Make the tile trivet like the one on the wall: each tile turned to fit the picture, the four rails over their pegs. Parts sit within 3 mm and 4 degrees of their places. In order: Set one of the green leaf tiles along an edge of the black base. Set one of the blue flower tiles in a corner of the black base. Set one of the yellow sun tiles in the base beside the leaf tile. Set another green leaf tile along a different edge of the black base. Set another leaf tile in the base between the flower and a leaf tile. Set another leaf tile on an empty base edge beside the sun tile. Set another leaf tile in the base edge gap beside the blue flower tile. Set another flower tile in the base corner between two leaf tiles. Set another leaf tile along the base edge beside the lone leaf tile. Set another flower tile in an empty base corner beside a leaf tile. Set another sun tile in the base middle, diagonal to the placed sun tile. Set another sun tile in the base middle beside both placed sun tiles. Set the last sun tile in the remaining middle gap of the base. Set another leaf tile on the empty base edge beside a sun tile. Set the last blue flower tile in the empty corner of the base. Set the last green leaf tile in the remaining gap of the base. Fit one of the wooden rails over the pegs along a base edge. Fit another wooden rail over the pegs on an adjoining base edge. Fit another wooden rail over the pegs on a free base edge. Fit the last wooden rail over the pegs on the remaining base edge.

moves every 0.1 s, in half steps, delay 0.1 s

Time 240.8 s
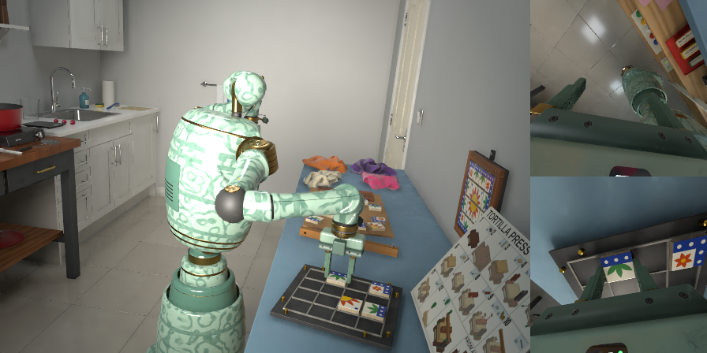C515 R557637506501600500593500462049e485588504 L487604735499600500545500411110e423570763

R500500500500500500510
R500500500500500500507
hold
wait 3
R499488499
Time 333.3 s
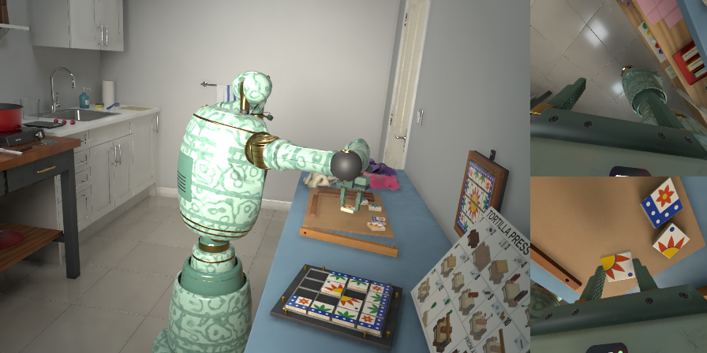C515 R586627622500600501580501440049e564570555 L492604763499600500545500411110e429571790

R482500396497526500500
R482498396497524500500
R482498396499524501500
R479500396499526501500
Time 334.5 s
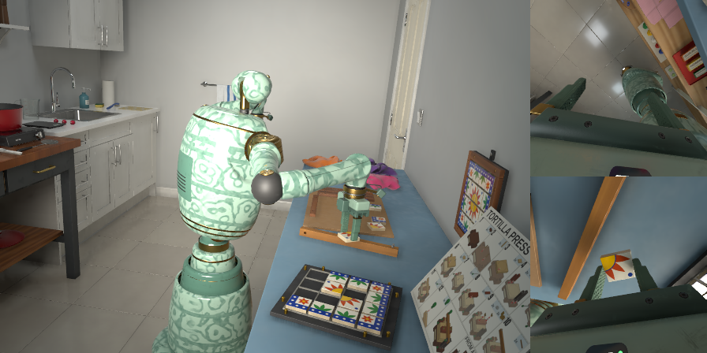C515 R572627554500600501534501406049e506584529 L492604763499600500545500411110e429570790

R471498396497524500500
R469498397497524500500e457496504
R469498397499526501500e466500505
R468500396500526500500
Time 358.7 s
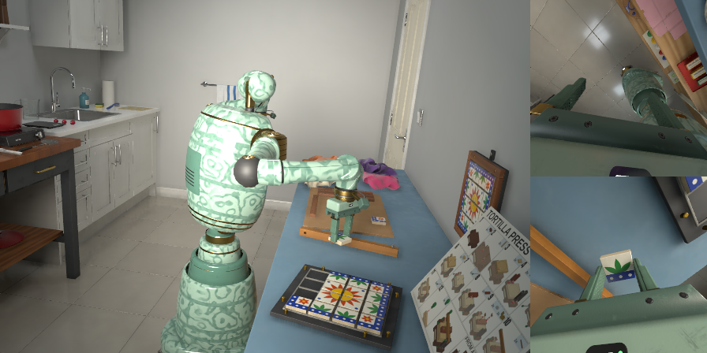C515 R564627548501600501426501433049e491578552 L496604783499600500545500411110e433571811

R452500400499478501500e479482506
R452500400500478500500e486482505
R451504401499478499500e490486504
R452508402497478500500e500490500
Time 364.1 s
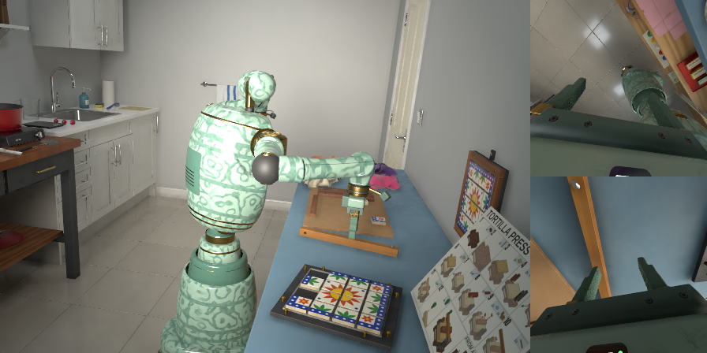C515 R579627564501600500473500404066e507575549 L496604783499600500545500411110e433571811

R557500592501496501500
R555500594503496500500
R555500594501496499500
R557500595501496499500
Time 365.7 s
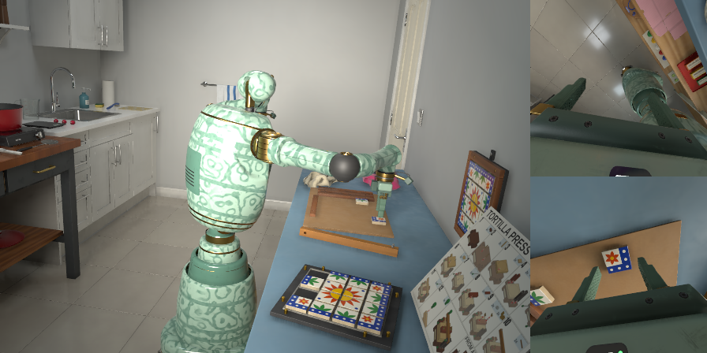C515 R615631627499600500483500401066e566576573 L496604783499600500545500411110e433571811

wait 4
R499498499
hold
hold
hold
R499510501
R499522501
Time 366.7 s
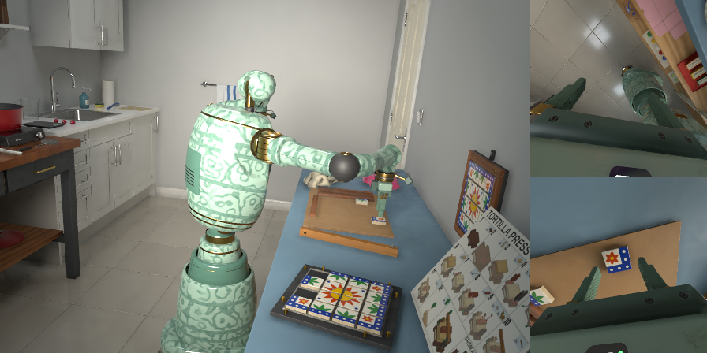C515 R615631626499600500483500401066e566576573 L496604783499600500545500411110e433571811

R499528501
R499526501
R499518501
R500510500
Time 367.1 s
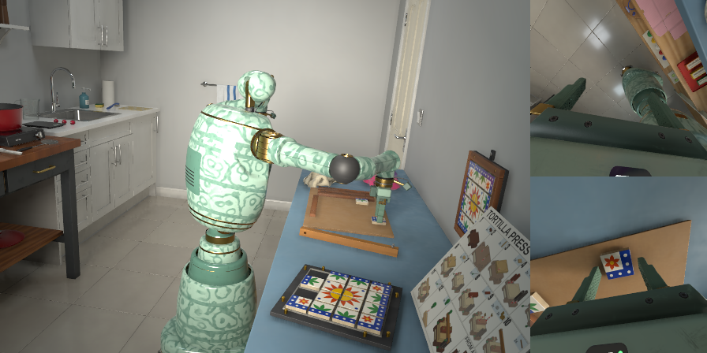C515 R615637627499600500483500401066e566577573 L496604783499600500545500411110e433571811

hold
hold
R500498500501500499477
hold
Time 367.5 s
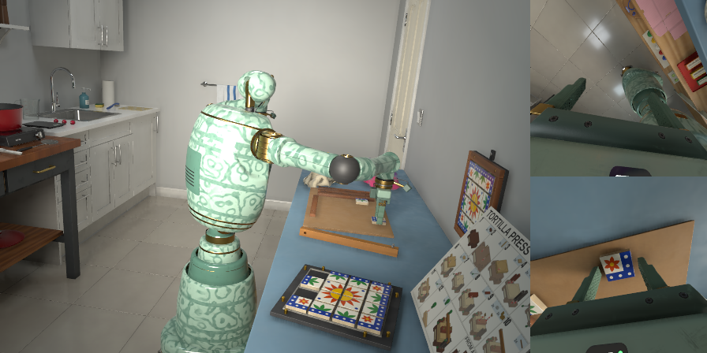C515 R615638627500600501483501401060e566578573 L496604783499600500545500411110e433571811

R499500499500500500500
hold
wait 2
R499488499500500500490
R497474497
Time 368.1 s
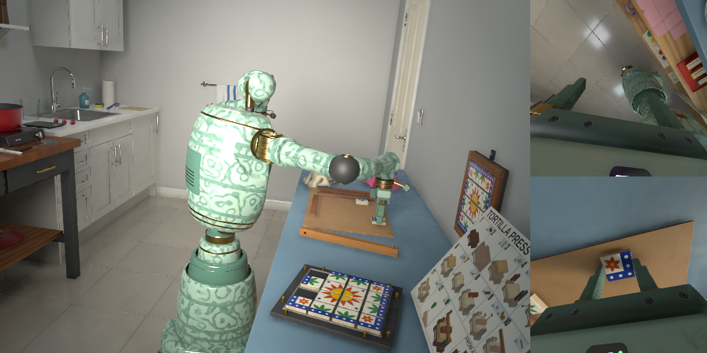C515 R615638627500600501483501401049e566578573 L496604783499600500545500411110e433571811

R493466490500508500500
R485466478500516500500
R473470457500526500500
R462474439500532500500
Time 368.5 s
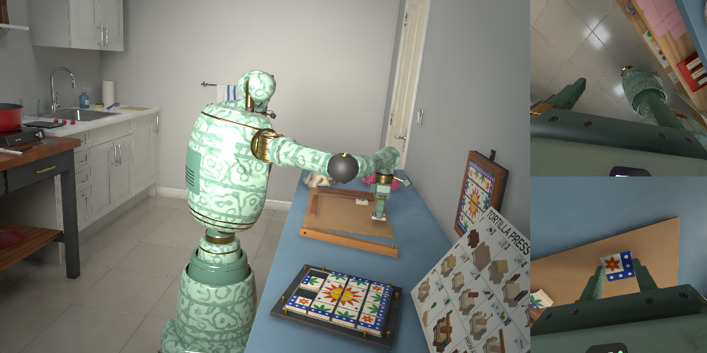C515 R614632624500600501477501403049e564576571 L496604783499600500545500411110e433571811

R451480422500536500500
R445486412499538501500
R440492408499538501500e411504449
R442496406500536500500e405508455
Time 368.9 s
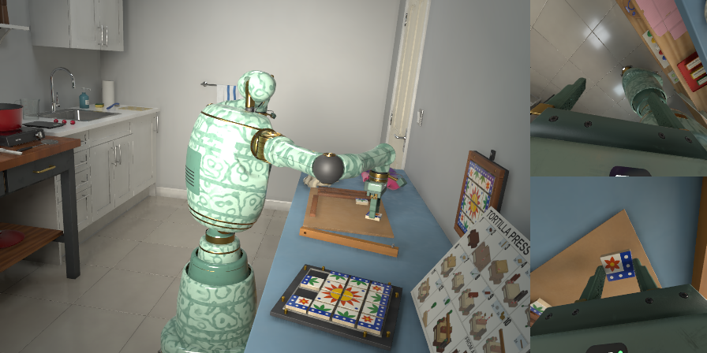C515 R604627608500600501453501412049e549575560 L496604783499600500545500411110e433571811

R442498406500536500500e406510465
R442498406499536501500e407506472
R442500406499536501500e409504479
R442500409500536500500e411504487
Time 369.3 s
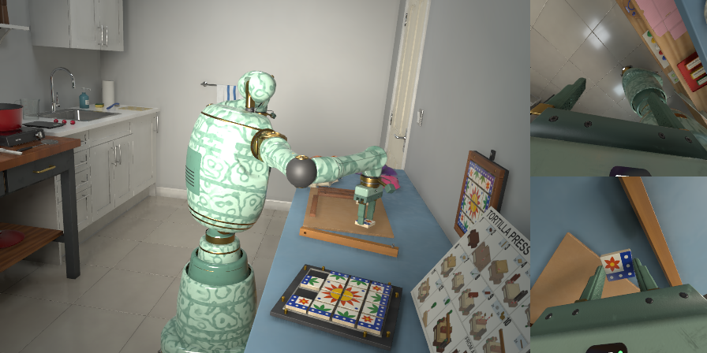C515 R590627585501600500428501431049e523577550 L496604783499600500545500411110e433570811

R443500408500536500500e407504492
R443500408500536500500e419502499
R442498406499538501500e422500502
R443498408499536501500e431498505
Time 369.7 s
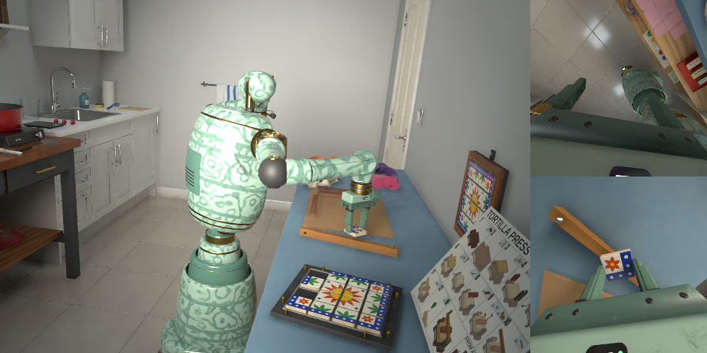C515 R579627567501600501413501450049e508578549 L496604783499600500545500411110e433571811

R445498406500536500500e439498508
R445500406500536500500e446498510
R443500408497536500500e450498511
R443500408497536500500e460498510
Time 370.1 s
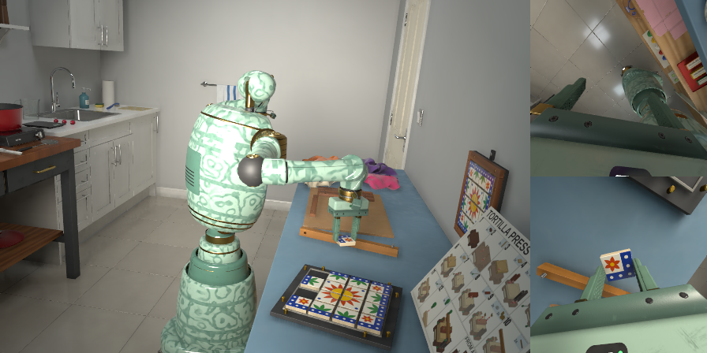C515 R567627546501600501403501476049e494578551 L496604783499600500545500411110e433571811

R442504406500536500500e467500509
R443508408500536500500e474502508
R450510418499536501500e486506505
R458512429499536501500
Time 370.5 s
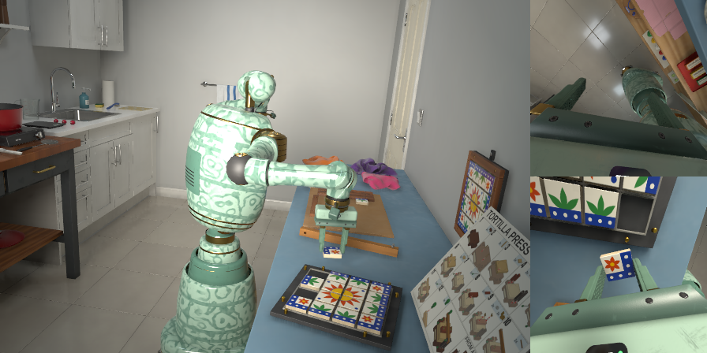C515 R553628524502600501400502508049e485578553 L496604783499600500545500411110e433571811

R468512445499536499500
R473512457499534499500
R484510471499524501500
R491506481499514501500
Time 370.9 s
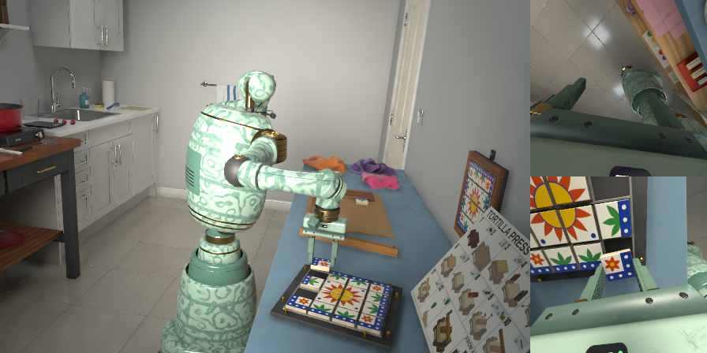C515 R546631513502600500405502531049e485580554 L496604783499600500545500411110e433571811

R496502493500506500500
hold
hold
hold
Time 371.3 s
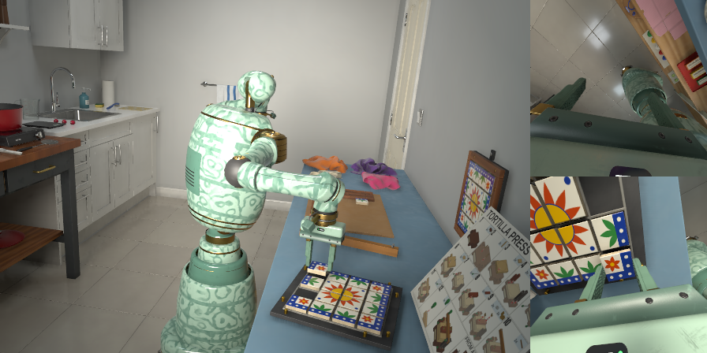C515 R545632511502600500407501537049e485580553 L496604783499600500545500411110e433571811

hold
hold
R500508500501502501500
R499516499
R499516499501502501500
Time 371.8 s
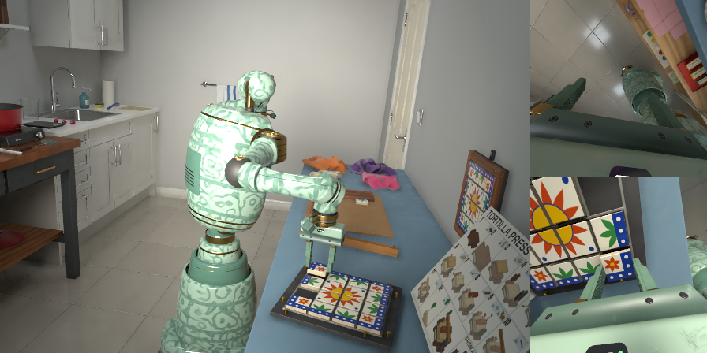C515 R545634511501600501407501538049e486581553 L496604783499600500545500411110e433571811

R499510501
hold
hold
hold
R500500500500500500510
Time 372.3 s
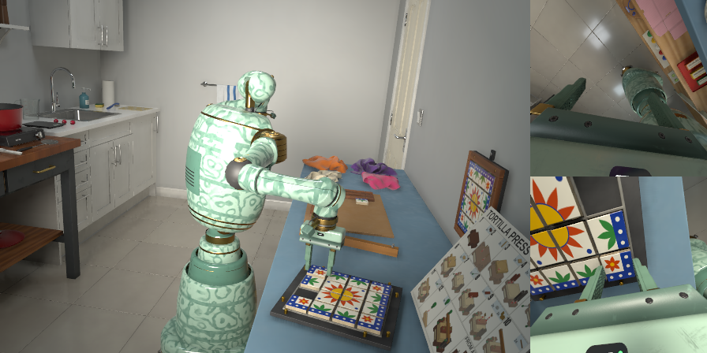C515 R545635511501600501408500538049e486582553 L496604783499600500545500411110e433571811

R500500500500500500507
hold
hold
hold
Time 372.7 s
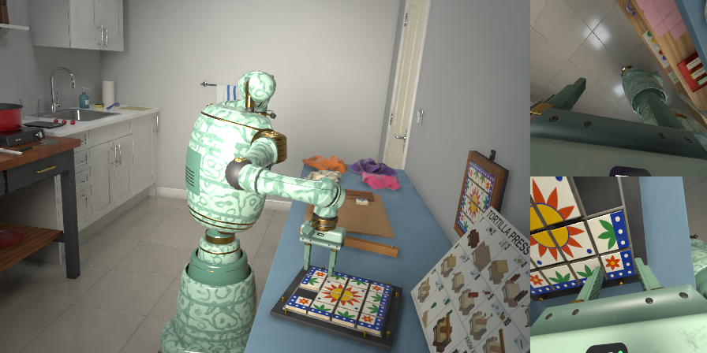C515 R545635511501600501408500538056e486582553 L496604783499600500545500411110e433571811

hold
R499486499
R500474500500500500510
R505474511
R511478526500498500500
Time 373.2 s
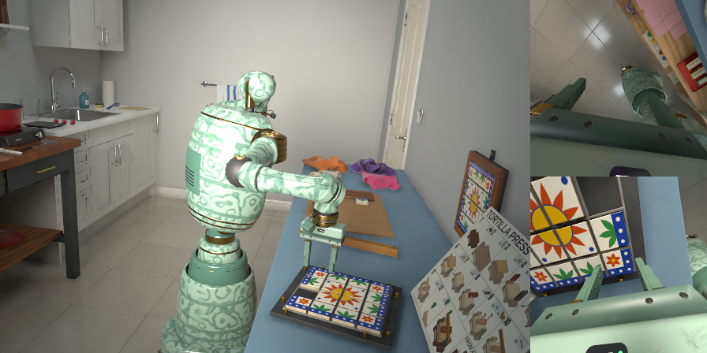C515 R545631512501600501408500538066e486579553 L496604783499600500545500411110e433571811

R518482546500496500500e490502504
R529484566500496500500
R539488585500496500500
R543492595
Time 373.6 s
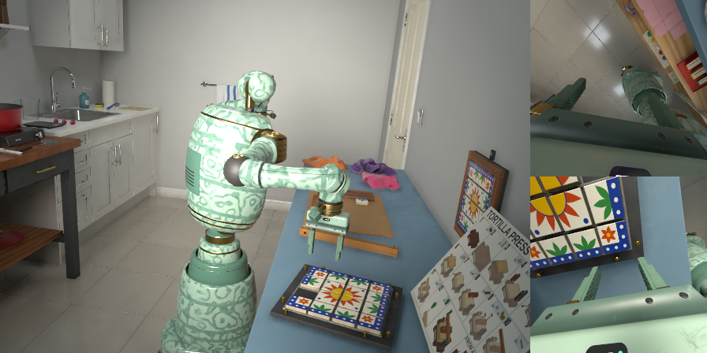C515 R551628526500600500406500535066e484579554 L496604783499600500545500411110e433571811

R544496599501496499500e516516496
R544498602e520522495
R544498602501496499500
R544500602501496499500
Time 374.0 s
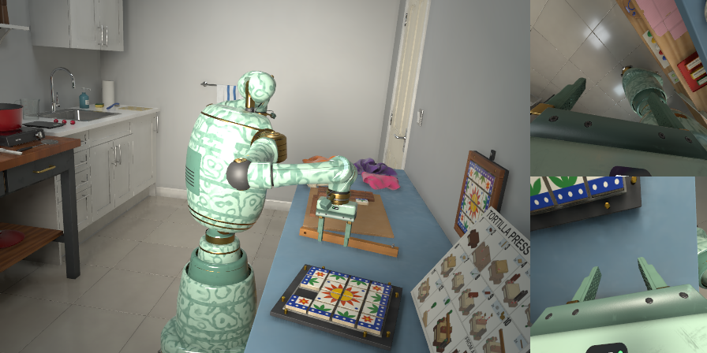C515 R560627545501600500406501534066e487582553 L496604783499600500545500411110e433571811

R544500602503496500500
R544500602501496501500e564514489
R545500603501496501500
R542500603501496499500
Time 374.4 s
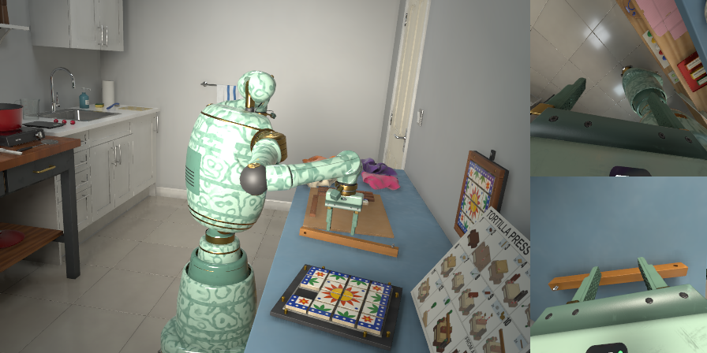C515 R569627567500600500405500531066e497584551 L496604783499600500545500411110e433571811

R539500603501496499500
R541500602503496500500
R542500603503494500500e597502510
R542500603
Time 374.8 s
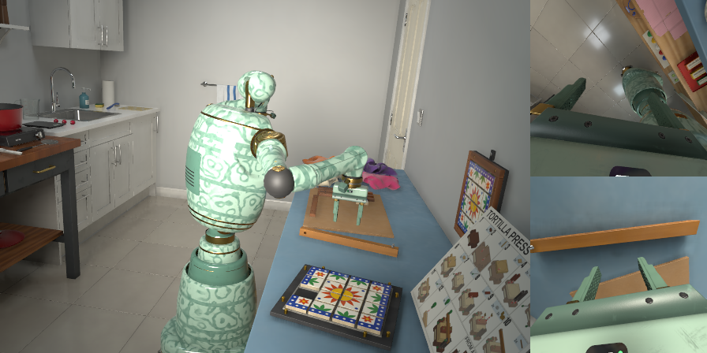C515 R579627592500600500404500527066e521585551 L496604783499600500545500411110e433571811

R541498602501496499500
R539498603501496499500
R539500603503496500500
R539500603503496500500
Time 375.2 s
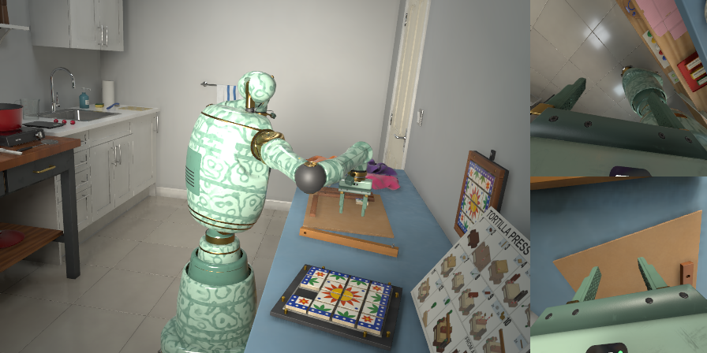C515 R587627614500600500403500524066e543579557 L496604783499600500545500411110e433571811

R539500603501496499500
R538498604500496500500e596450566
R538498604501496501500e588454576
R539498603503496500500e580462584
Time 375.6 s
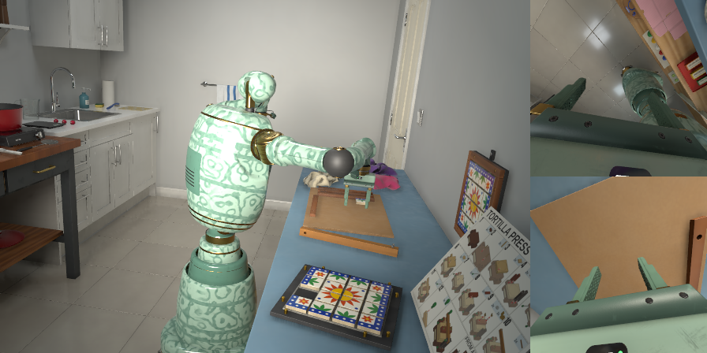C515 R595627634500600500402500522066e560571567 L496604783499600500545500411110e433571811

R539502603501496499500
R538502604501496499500
R537504606503496500500
R537506603503496500500
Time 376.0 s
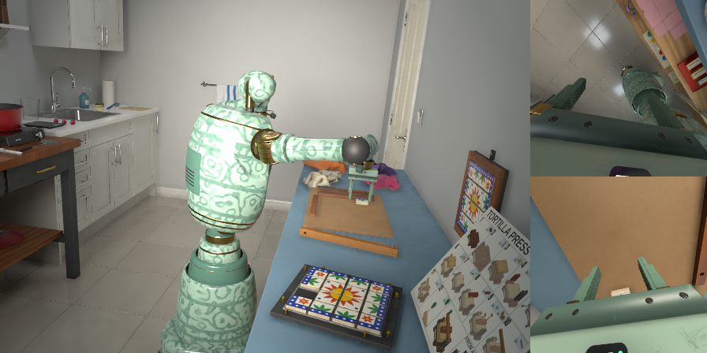C515 R604627660499600500402499518066e579564592 L496604783499600500545500411110e433571811

R534510592501496499500
R529512580501496499500
R522510564501496499500
R517510550501496499500
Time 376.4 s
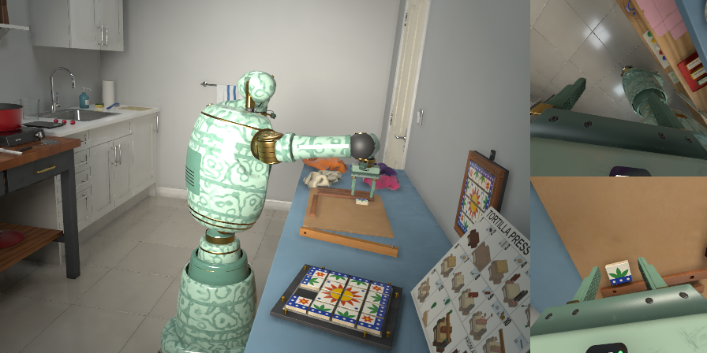C515 R609630676499600500401499516066e585565606 L496604783499600500545500411110e433571811

R513508534
R508506520501498499500
R503502509
hold
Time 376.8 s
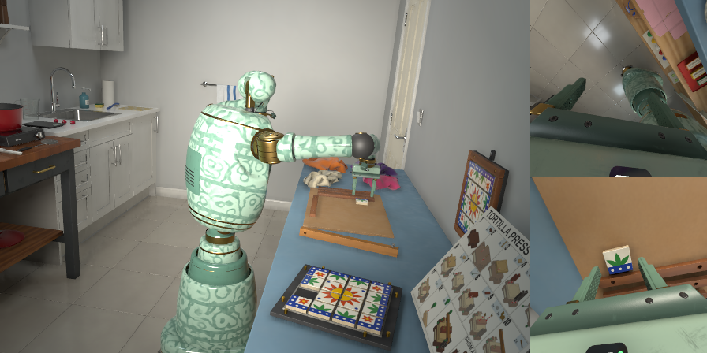C515 R611631683499600500401499514066e587566615 L496604783499600500545500411110e433571811

R500498500
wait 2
R499510499
R500520497
R500524497
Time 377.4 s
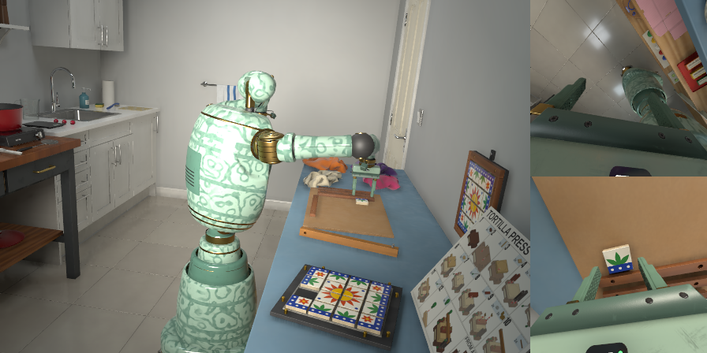C515 R611633683500600500401500514066e587567615 L496604783499600500545500411110e433571811

R499522499
R499514499
R499508499
R500504500
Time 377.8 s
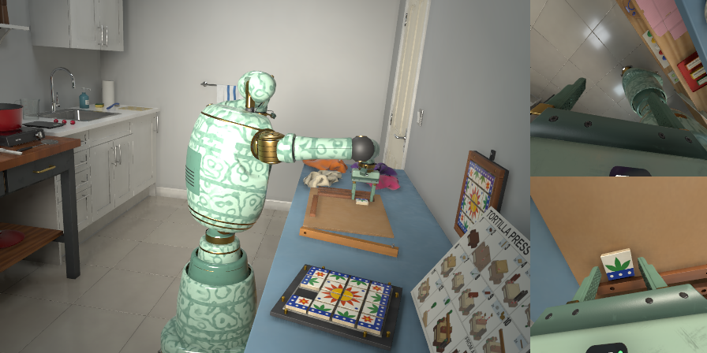C515 R611637683500600500401500514066e587569615 L496604783499600500545500411110e433571811

hold
hold
R499498499500500500477
hold
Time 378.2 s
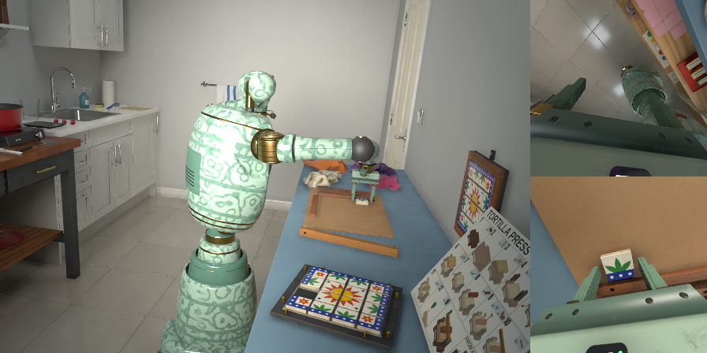C515 R611637683500600500401500514066e587569615 L496604783499600500545500411110e433571811

hold
R500500500
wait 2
R500488500500500500490
R499474499
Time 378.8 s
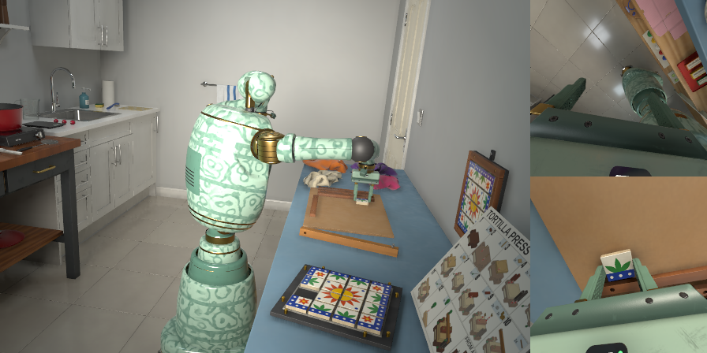C515 R611637683500600500401500514049e587569615 L496604783499600500545500411110e433571811

R495466489500496500500
R489466474500492500500
R483472453500488500500
R475478433500486500500e479480434
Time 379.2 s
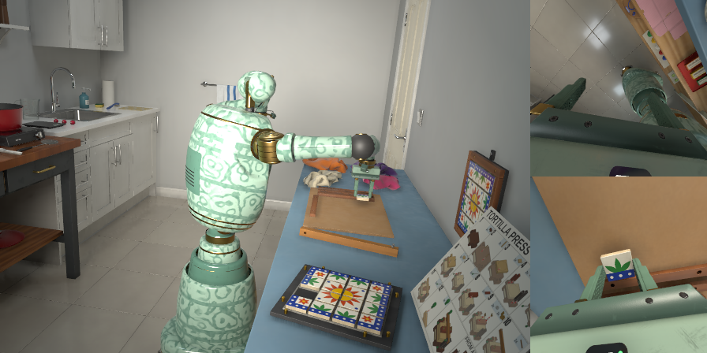C515 R611631680500600501401500511049e586566612 L496604783499600500545500411110e433571811

R470482416500484500500
R465486407499482501500
R462492401499482501500
R463496400499482501500
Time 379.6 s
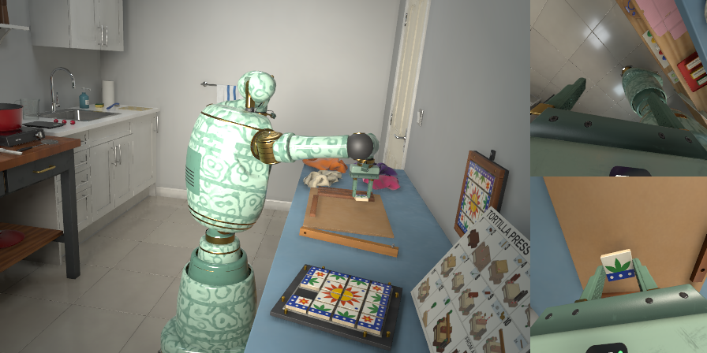C515 R605627663500600501400500498049e580563594 L496604783499600500545500411110e433571811

R462498401499482501500
R462500401500482500500
R463500403500482500500
R462500401499484501500
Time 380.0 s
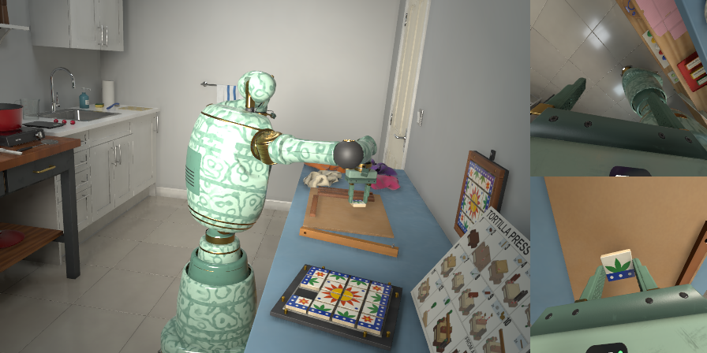C515 R597627641501600501401501485049e566567574 L496604783499600500545500411110e433571811

R463498400499484501500
R463498400497482500500
R462500401497482500500
R462500401499482501500e403552462
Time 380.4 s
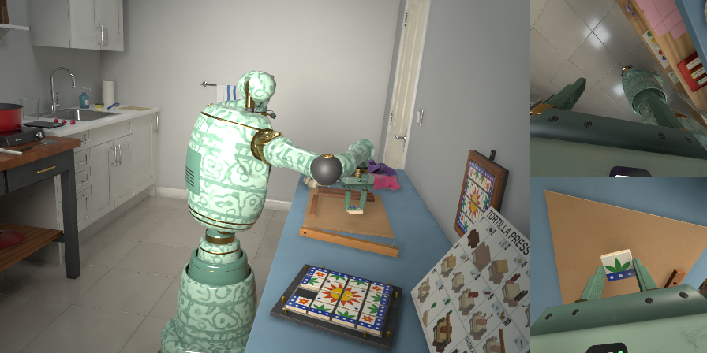C515 R588627617501600501405501470049e542580556 L496604783499600500545500411110e433571811

R462500398499482501500e399546469
R462500401497484500500e402532477
R462498401497484500500
R460498400497482500500
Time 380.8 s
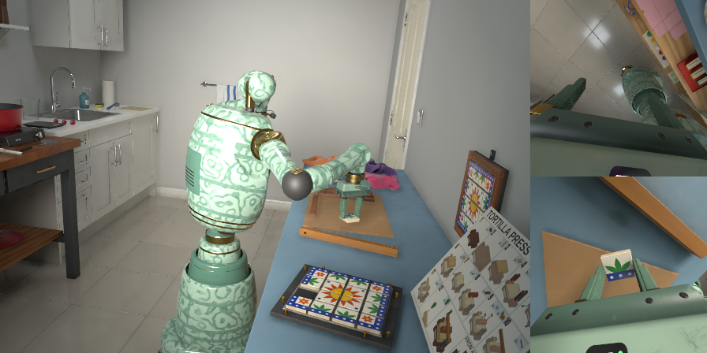C515 R580627595501600501409501458049e520588551 L496604783499600500545500411110e433570811

R459500398497482500500
R461500397499482501500e418492500
R460498400499484501500e423490503
R460498400497484500500e432484506
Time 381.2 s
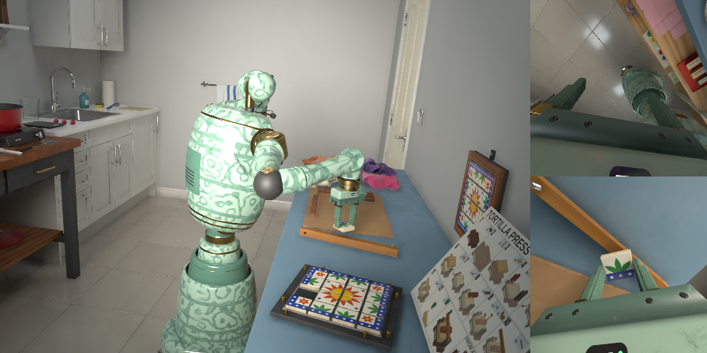C515 R571627573501600502416501446049e501587551 L496604783499600500545500411110e433571811

R460498400497482500500e439480508
R459498398499482501500e447478508
R460498400499482501500e456476509
R459498401497482500500e462478509
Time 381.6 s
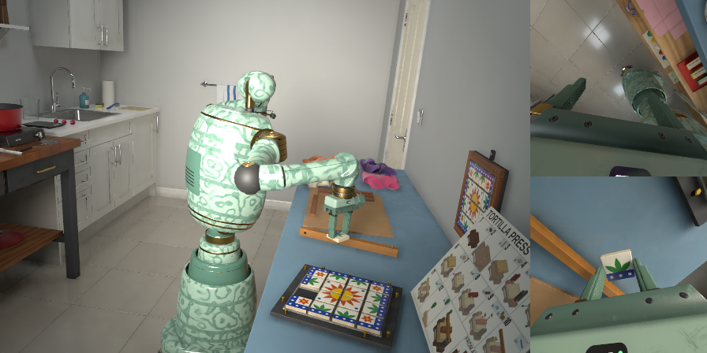C515 R564627555500600501423501437049e492584552 L496604783499600500545500411110e433571811

R459498401497482500500e469480508
R458498400500482500500e480478505
R459500401500484500500e487480504
R459498401497484500500e496480501
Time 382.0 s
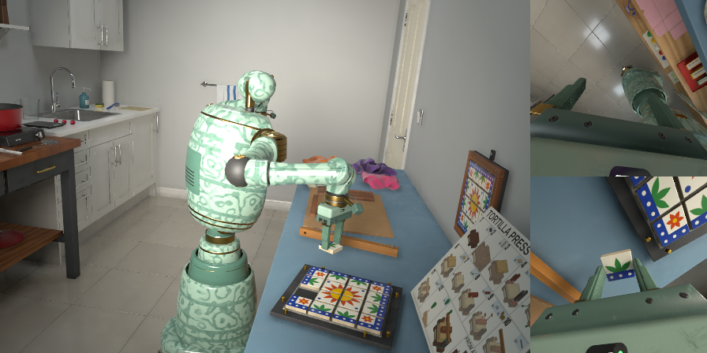C515 R555627533501600501432501427049e485579553 L496604783499600500545500411110e433571811

R458498403497482500500e506482497
R458500403499482501500e514484495
R458504403499482501500
R459508404497482500500
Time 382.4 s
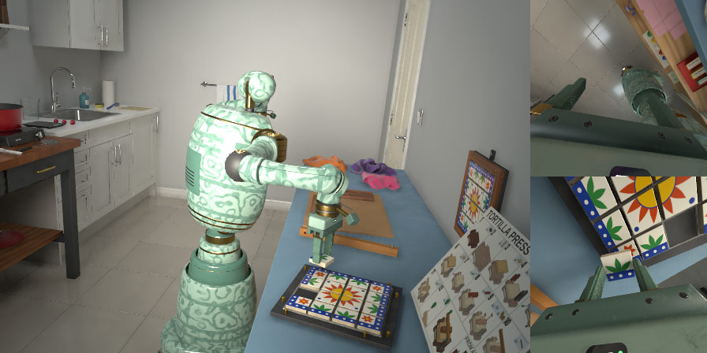C515 R545627509501600501444502417049e487574553 L496604783499600500545500411110e433571811

R463510411497482500500
R467512424499484501500
R472512438499484501500
R479512451497484500500
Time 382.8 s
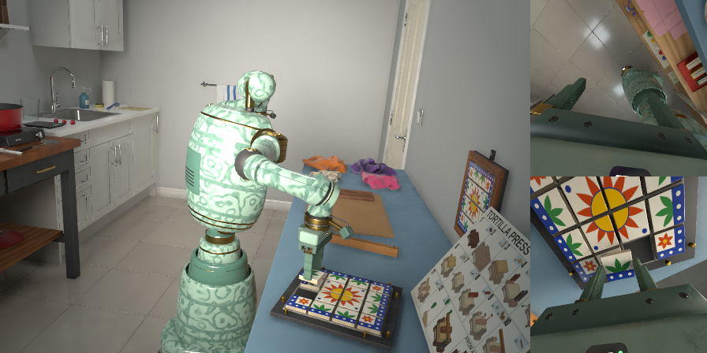C515 R538629493501600501453502412049e494573551 L496604783499600500545500411110e433571811

R487508468499488499500
R493504481499492501500
R497502491
hold
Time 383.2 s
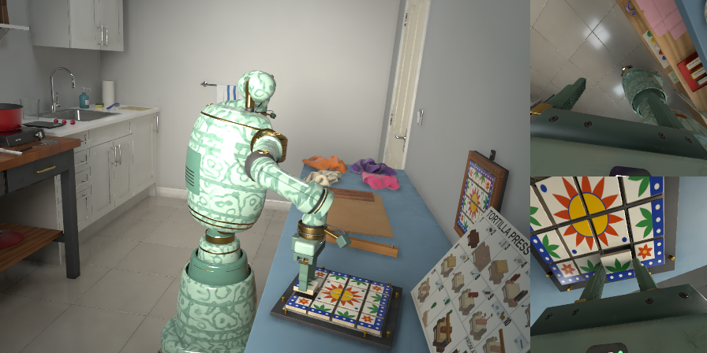C515 R535632485501600500462500407049e501574550 L496604783499600500545500411110e433571811

hold
R500498500
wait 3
R500510500
R500518500
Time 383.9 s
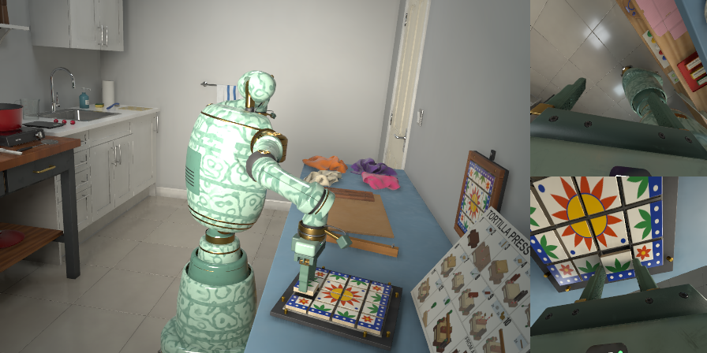C515 R534632485501600500462500407049e501575550 L496604783499600500545500411110e433571811

R501516499
R500510500
hold
hold
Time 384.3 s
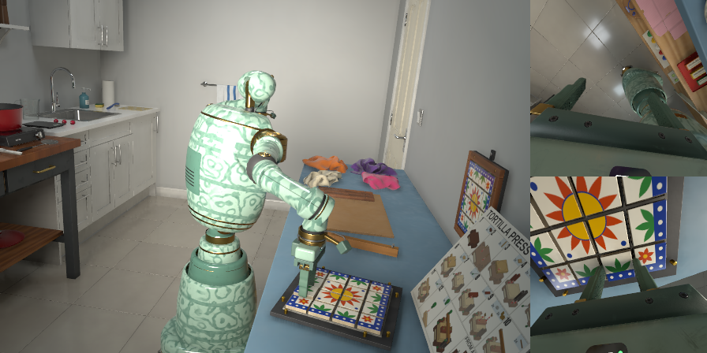C515 R535635485501600500462500407049e501576550 L496604783499600500545500411110e433571811

hold
R500500500500500500510
R500500500500500500507
hold
R500498500
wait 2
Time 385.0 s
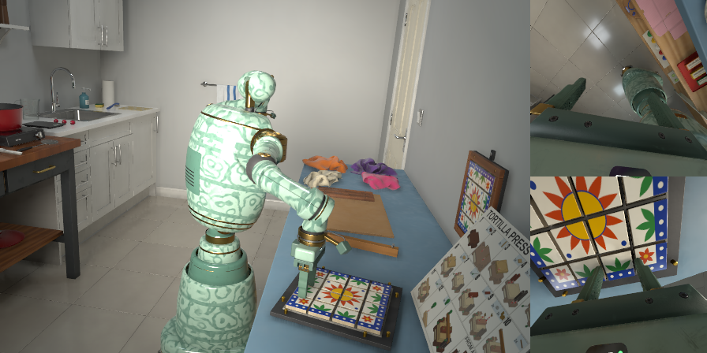C515 R535635485501600500462500407056e501576550 L496604783499600500545500411110e433571811

hold
hold
R500486500
R501474501500500500477
R505472511e487490501
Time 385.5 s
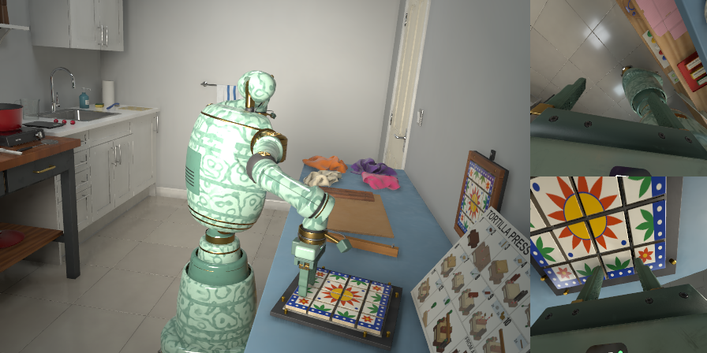C515 R535632485501600500462500407038e501574550 L496604783499600500545500411110e433571811

R512476524500498500500e476494504
R521480543
R531482565500498500500
R540486583
